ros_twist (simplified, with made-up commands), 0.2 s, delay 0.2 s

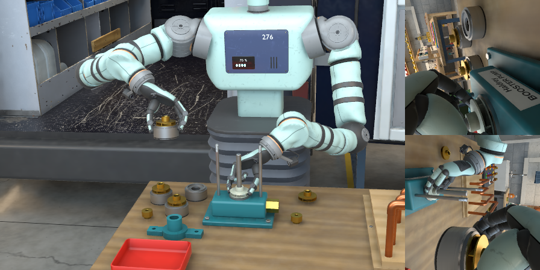R 533 -170 237, 63 14 -77, -21 98 0, 53, tips 13 7 104, 18 73 105, 4 72 105. L 502 1 70, 74 -15 -66, 20 98 0, 22, tips 13 -16 104, 13 -66 105, 5 -36 59. Base. Camera 1831 192 673, -93 -19 -32, -19 98 -4

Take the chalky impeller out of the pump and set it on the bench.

right_twist: {linear: {x: 0.000, y: 0.000, z: 0.000}, angular: {x: 0.00, y: 0.00, z: 0.00}}
right_gripper: {position: 0.038}
right_thumb: {thumb_x: 0.000, thumb_y: 0.000, thumb_z: 0.000}
right_index: {index_x: 0.000, index_y: 0.000, index_z: 0.000}
right_middle: {middle_x: 0.000, middle_y: 0.000, middle_z: 0.000}
left_twist: {linear: {x: -0.005, y: 0.000, z: 0.070}, angular: {x: 0.00, y: 0.00, z: 0.00}}
left_gripper: {position: 0.007}
left_thumb: {thumb_x: 0.000, thumb_y: 0.000, thumb_z: 0.000}
left_index: {index_x: -0.002, index_y: 0.002, index_z: -0.006}
left_middle: {middle_x: 0.000, middle_y: 0.000, middle_z: 0.000}
cmd_vel: {linear: {x: 0.000, y: 0.000}, angular: {z: 0.00}}
